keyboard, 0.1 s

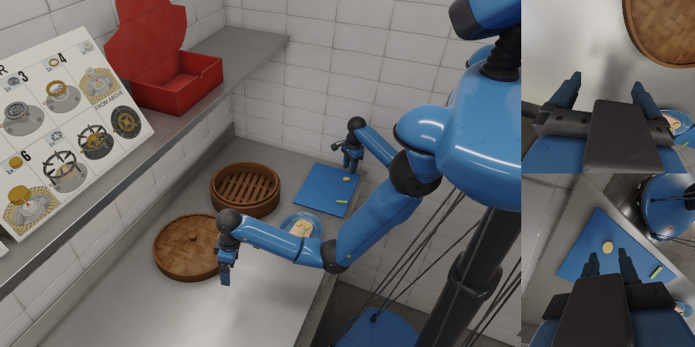R 385 1079 1327, 1 100 -1, 41 -1 -91, 38. L -106 1034 762, -5 100 1, 20 0 98, 94. Base. Camera 1155, 0 64 77, 100 1 0

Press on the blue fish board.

R> a1 f4 e1
